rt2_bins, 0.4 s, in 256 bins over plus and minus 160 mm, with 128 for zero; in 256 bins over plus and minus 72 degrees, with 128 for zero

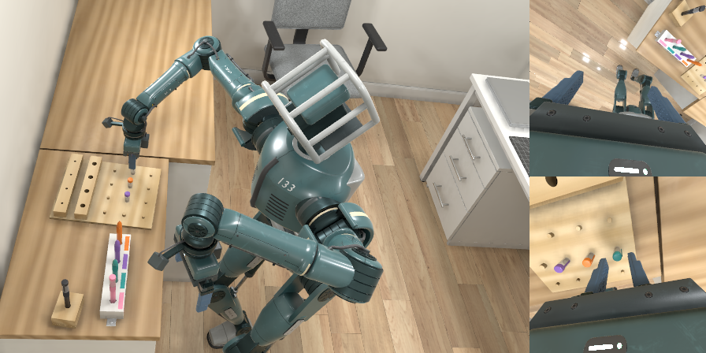R 348 -427 72, 0 0 -100, -42 -91 0, 34. L 440 254 451, 0 0 -100, 0 -100 0, 110. Base. Camera 734 791 1428, -41 -55 -72, -89 42 19

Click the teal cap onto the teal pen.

0 128 128 118 128 128 128 176 128 128 128 128 128 128 0 128 128 128
